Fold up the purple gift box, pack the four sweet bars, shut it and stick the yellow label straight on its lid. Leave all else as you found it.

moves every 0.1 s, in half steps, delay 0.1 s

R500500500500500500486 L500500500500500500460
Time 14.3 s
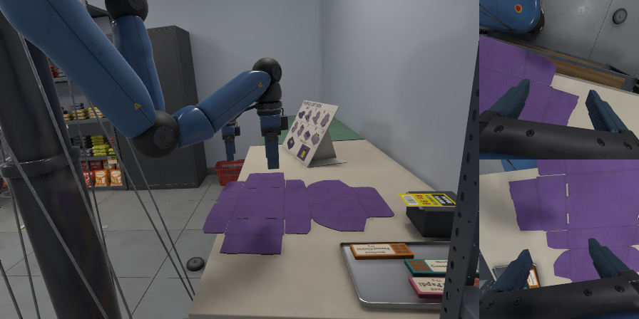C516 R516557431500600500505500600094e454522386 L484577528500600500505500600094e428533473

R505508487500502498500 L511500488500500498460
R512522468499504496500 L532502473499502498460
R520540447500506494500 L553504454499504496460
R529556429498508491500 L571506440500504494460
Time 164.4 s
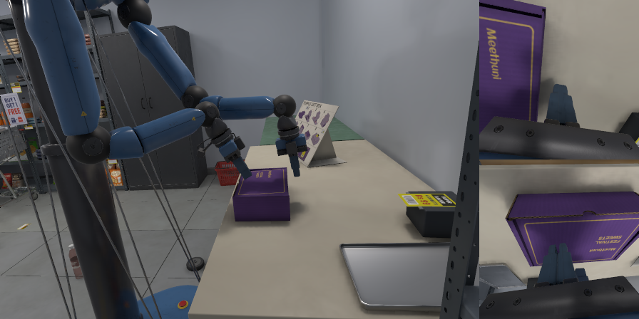C516 R500574457546589501494502600012e407528411 L540580469514599497597486482000e458514501

R562490468473478493530 L462460560485502502500
R562488469475476493500 L443476562485502502500
R560488468475476493500 L431484559483502502500
R558488468475478492500 L430482556483502502500
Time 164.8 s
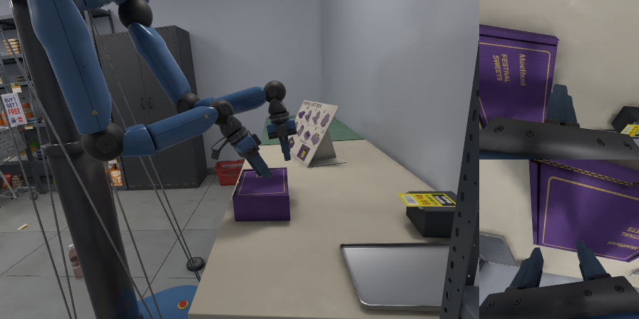C516 R514572449551586493477521595056e414528415 L533570481513598487597485483000e448520509

R560488466475478492500 L430482556483502502500
R562488467475478493500 L432484557483502502500
R562488469475478493500 L431484559485502502500
R562488469475478492500 L432484557485502502500
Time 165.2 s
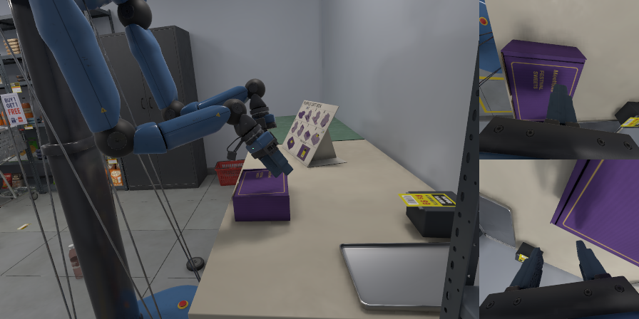C516 R525570443556582487465538586056e421527417 L519567491512596475597483483000e433526517

R562488469475478492500 L443488545487502503500
R559488470475478493500 L458490533489502501500
R562488469475478493500 L479494517
R562488469475476492500
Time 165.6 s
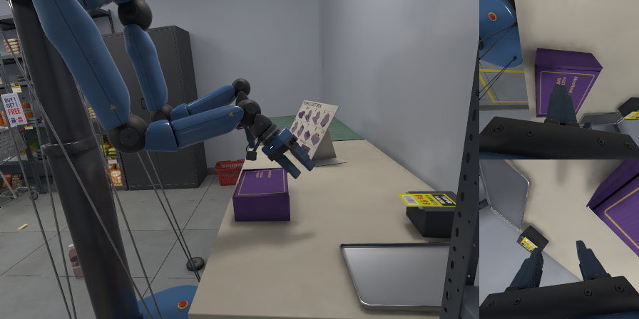C516 R541567435564575482452557567056e429525419 L505563503511593464597482483000e421528520

R562488469475476492500
R562488469475478493500
R561488470475478493500 L499500502
R561488472475478492500
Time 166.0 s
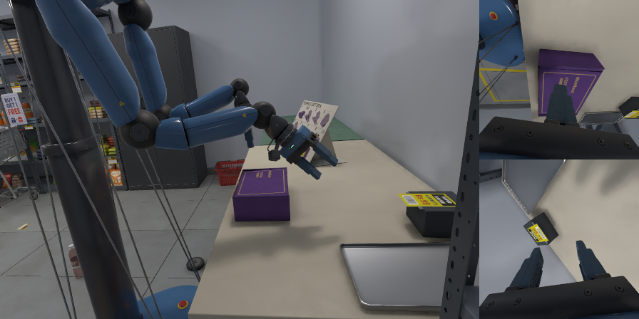C516 R555565428571568480446570546056e436523419 L504563504510593464597483483000e421528520

R559486470475478492500
R559486472477478494500
R550490476481482495500
R536494482485486496500
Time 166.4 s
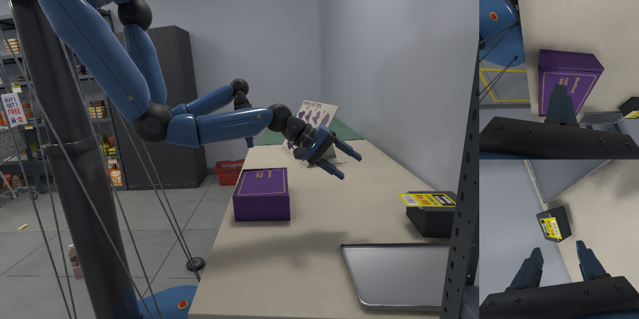C516 R569562422577560481444580522056e445520418 L504563504510593464597483483000e421528520

R517496492492492498500
R504496499
hold
hold
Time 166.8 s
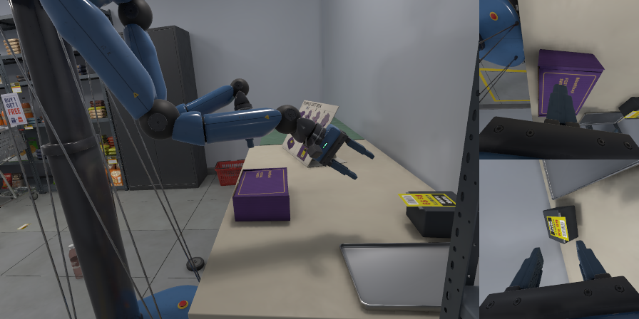C516 R574561419580558482444582512056e448519418 L504563504510593464597483483000e421528520

hold
hold
B502500500
B509499500
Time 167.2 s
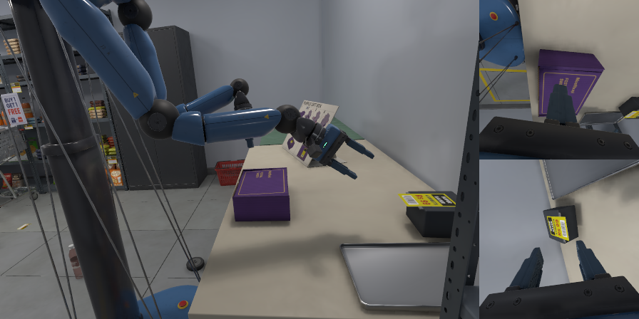C516 R574561419580558482444582513056e448518418 L504563504510593464597483483000e421528520

B517498500
B523498500
L507504498499500502500 B525498499
B524498499
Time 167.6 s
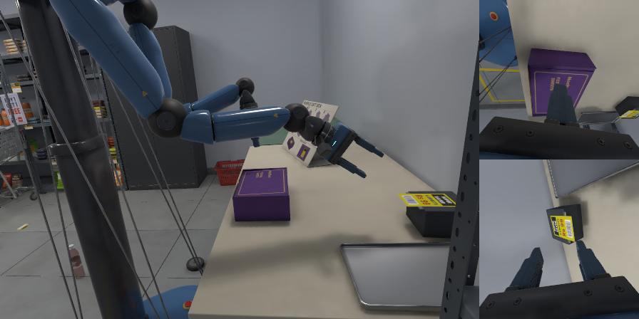C516 R581561418580557482444582513056e454519417 L511563503511593464597482483000e427528519

B519498500
B511499500
R490492499499500498500
hold
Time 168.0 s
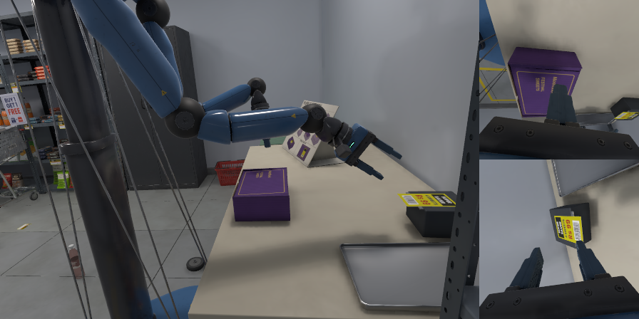C516 R589562417579558482444582513056e463518416 L520563501510593464597484483000e436528518

hold
hold
hold
R506504500
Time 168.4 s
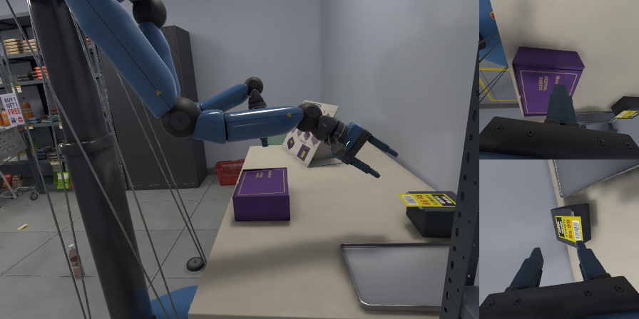C516 R587561417580557482445582512056e462519416 L518563502510593464597483483000e435528518

hold
hold
hold
R498502500 L498502500
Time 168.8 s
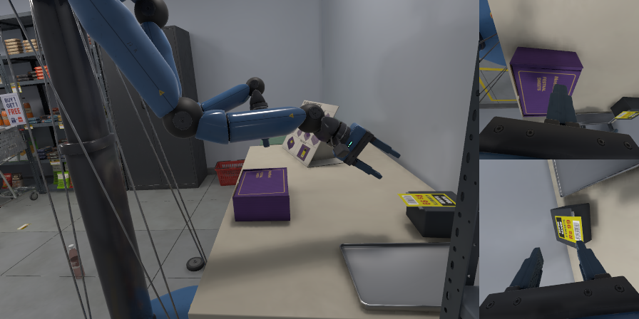C516 R588561417580557482444582512056e463519416 L519563502510593464597483483000e435528518

R500516500e500516500 L500516500e500516500
R502532500e500534500 L502534500e500534500
R502542500e500544500 L502542500e500542500
R502538500e500542500 L500538500e500542500
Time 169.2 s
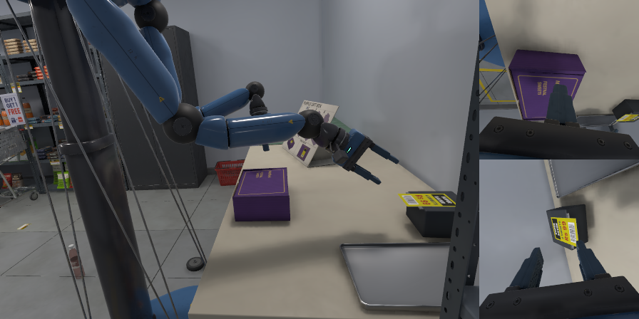C516 R588565417580557482444582512056e463522416 L518567502510593464597483483000e435531518

R500528500e500532500 L498526500e500532500
R498510500 L498510500
hold
hold
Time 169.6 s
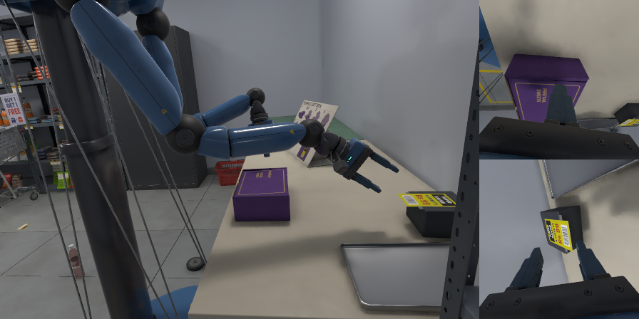C516 R588571417580557482444582512056e463529416 L519573502510593464597483483000e435538518

hold
hold
R518518501
R537534499
R550540496
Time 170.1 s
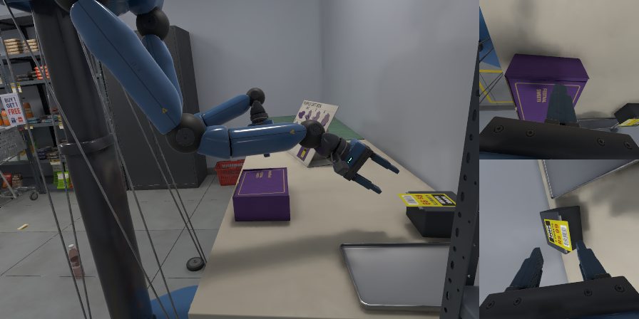C516 R590573417580557482444582512056e464527416 L519573502510593464597483483000e435538518

R553542493
R545534493
R533524494 L500500500
R516512496
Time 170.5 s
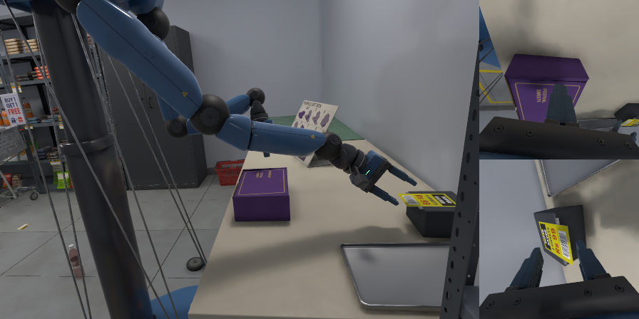C516 R601582416580557481445582512056e480517417 L519573502510593464597483483000e435538518

hold
hold
R500498502502500500460
R502500500502500500460
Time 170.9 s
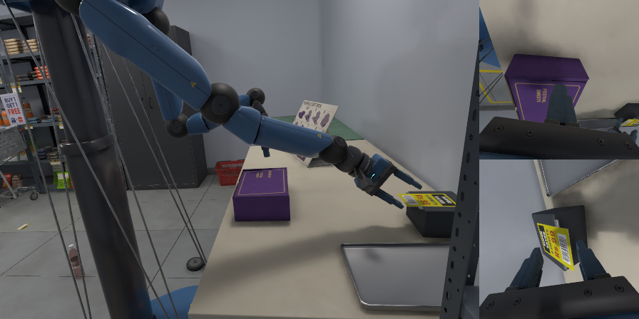C516 R602583415580557482444582512056e485512417 L519573502510593464597483483000e435538518

R502500500500500500460
R500500500
hold
R498498500500500500460
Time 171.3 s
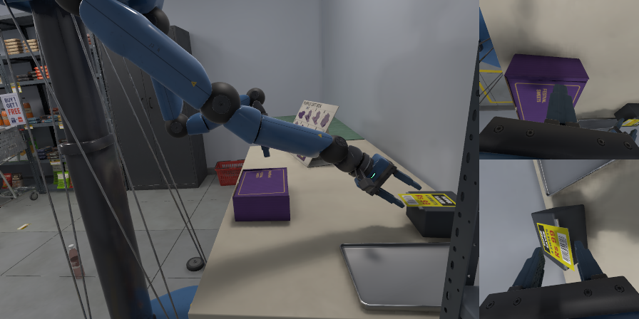C516 R603583415580557482444582513044e486512417 L519573502510593464597483483000e435538518

R500498500500500500471
hold
hold
hold
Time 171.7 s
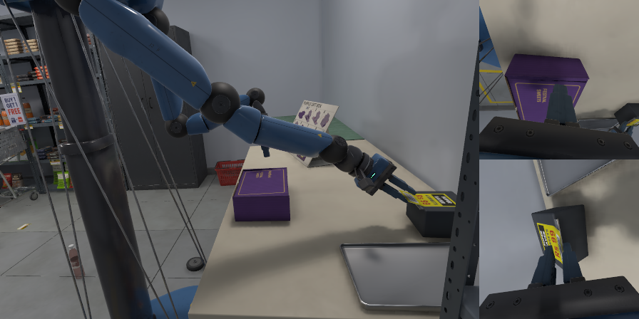C516 R603583415580557482444582513011e486512417 L519573502510593464597483483000e435538518

hold
hold
R500488498
R505472497
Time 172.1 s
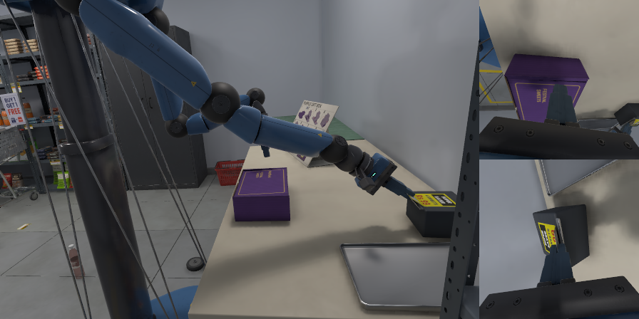C516 R603583415580557482445582512000e486512417 L519573502510593464597483483000e435538518

R511450497
R513436497
R500420500
R480416505
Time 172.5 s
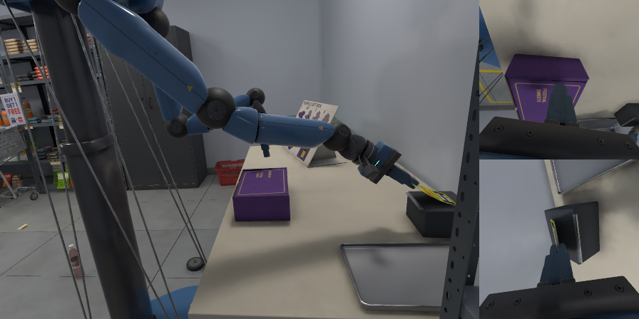C516 R605575415580557482444582513000e482515417 L519573502510593464597483483000e435538518

R451434521
R427460535
R414482544500498500500
R409496547
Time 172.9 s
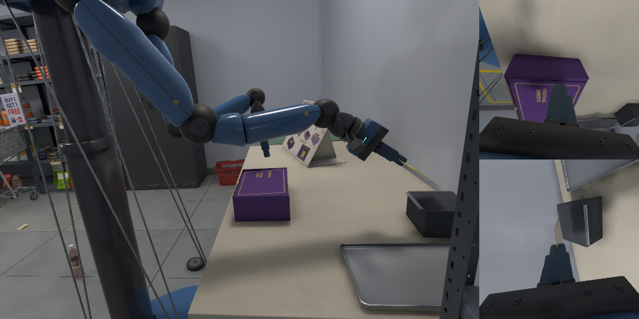C516 R595559419580557482444582513000e469525417 L519573502510593464597483483000e435538518

R408504546500498500500
R409504547
R409502547498498500500
R409502549
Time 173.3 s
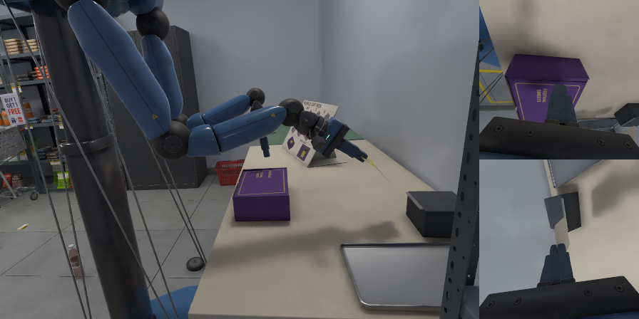C516 R575558429580558484444582512000e452533418 L519573502510593464597483483000e435538518

R407504548500498500500
R408504546
R408504546500498500500
R409502549
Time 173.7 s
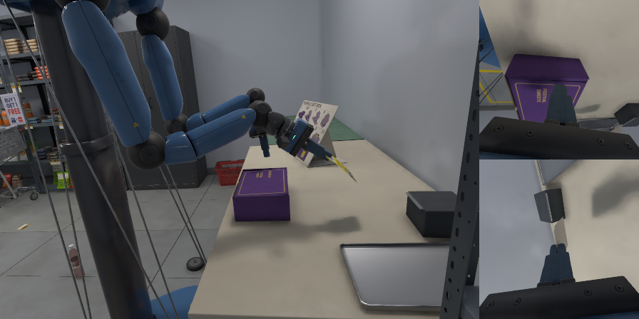C516 R555559439580557485444582511000e436537416 L519573502510593464597483483000e435538518

R409502547500498500500
R409504547
R407504548500498500500
R407502548
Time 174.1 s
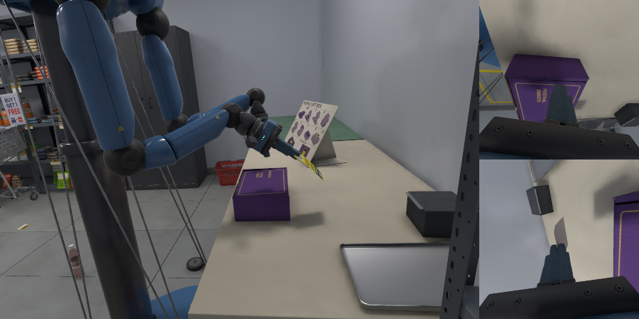C516 R537559448581558486443582510000e424538411 L519573502510593464597483483000e435538518

R409502547500498500500
R412504546
R426504539
R445502527500498500500
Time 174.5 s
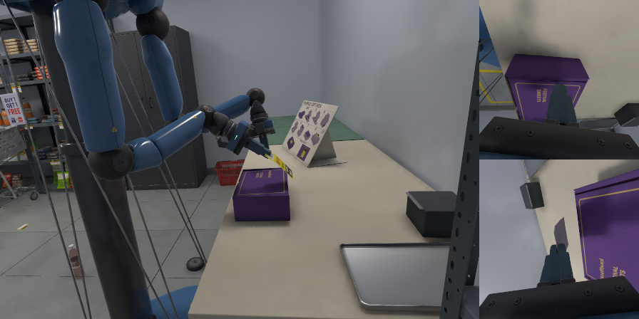C516 R515559460581557487443582509000e419538405 L519573502510593464597483483000e435538518

R471502515
hold
R500500502
hold
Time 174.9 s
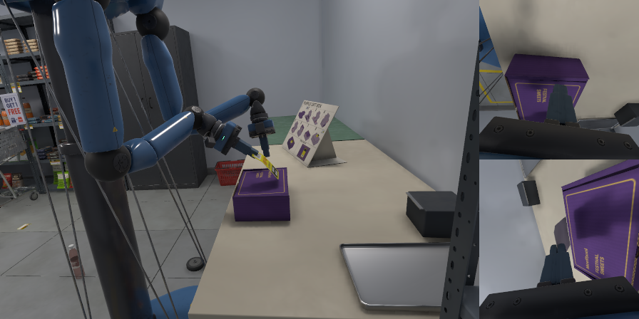C516 R507560464581557487443582508000e419538404 L519573502510593464597483483000e435538518

hold
R504500501 L504500499 B499500500
R510500501 L510500501 B496500500
R516500500 L515500500 B492500500
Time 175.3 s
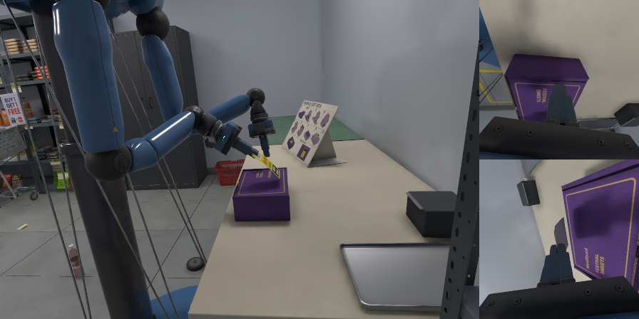C516 R507560464581557488443582508000e419538404 L519573502510593464597483483000e436538518

R519498499 L519498499 B489500500
R521498497 L521496499 B488500500
R523498498 L523498500 B487500500
R527500499 L527500499 B486500500
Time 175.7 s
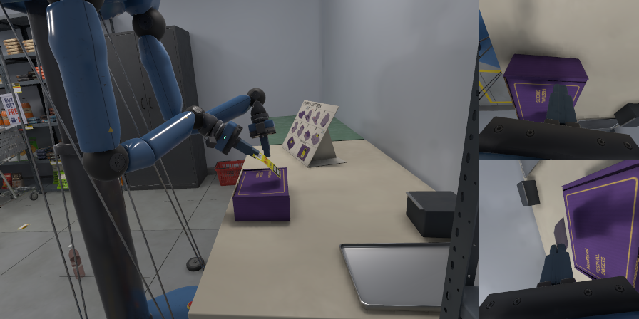C516 R508560464581557487443582508000e416538406 L519573502510593464597483483000e436537518

R527500501 L528500497 B486500500
R523500500 L523500498 B488500500
R519500499 L519500499 B490500500
R515498500 L515498500 B492500500
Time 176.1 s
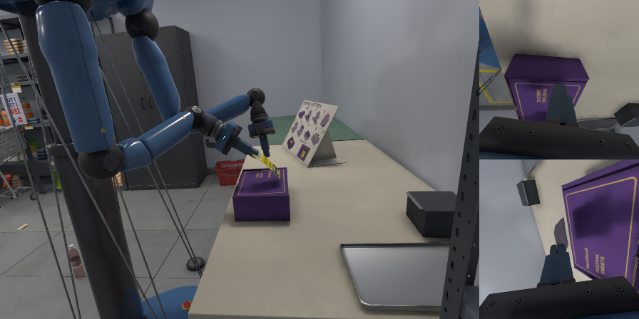C516 R508560464581557487443582508000e412538409 L519573502510593464597483483000e435536519

R508498500 L510500501
B499500500
R502502499
hold
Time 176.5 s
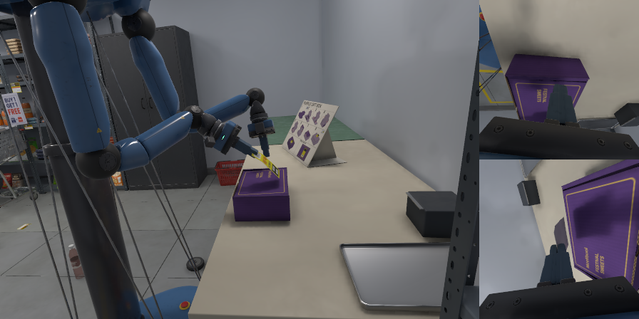C516 R507559464581557487443582508000e410538410 L518573502510593464597483483000e435536519

hold
L498498500
hold
hold
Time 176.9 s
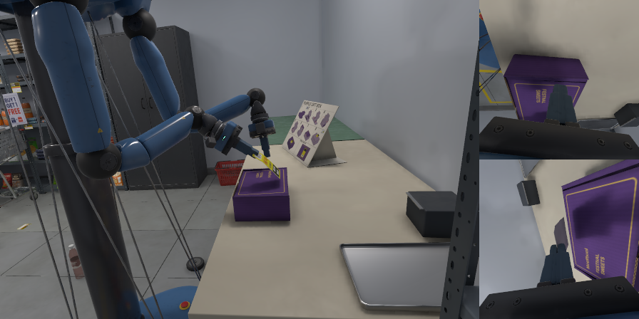C516 R508560464581557488443582508000e410538410 L519573502510593464597483483000e435536519

hold
R500510500
R500520500
R500530500
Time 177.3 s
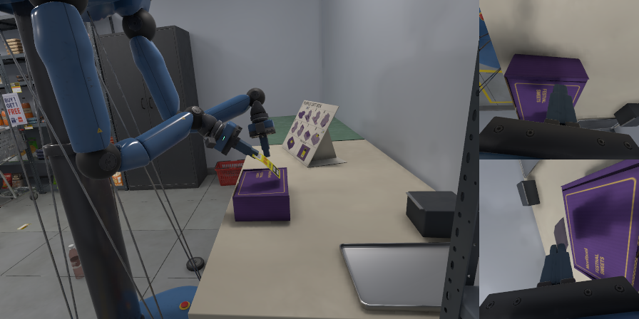C516 R508561464581557488443582509000e410538410 L519573502510593464597483483000e435536519

R496538499
R485540500
R476536504 L499500496
R476536504 L496502476501500502500
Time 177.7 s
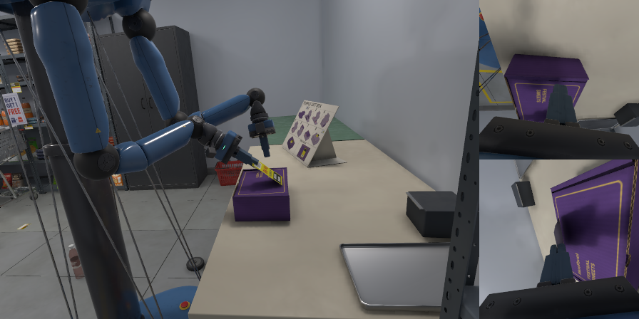C516 R507567464581557487443582509000e409538409 L519573502510593464597483483000e435536519

R479540503 L493504455500500506500
R485536500 L491506430502498509500
R492530500 L487506412501498511500
R496520501 L485508405501498513500
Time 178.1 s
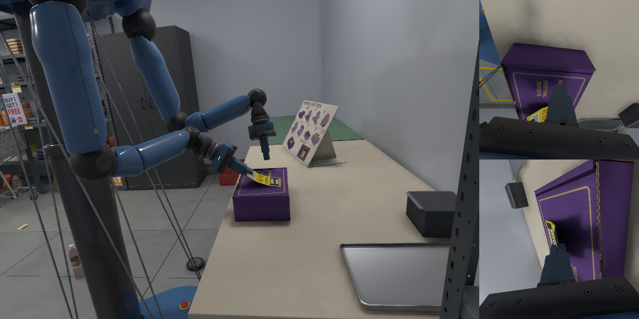C516 R502577465581557487443582508000e408538407 L517574492506593465598487484000e436536517

R498512501 L486508403501498513500
R500506500 L487510406501500511500
L487512414501500511500
R500500500 L487522439
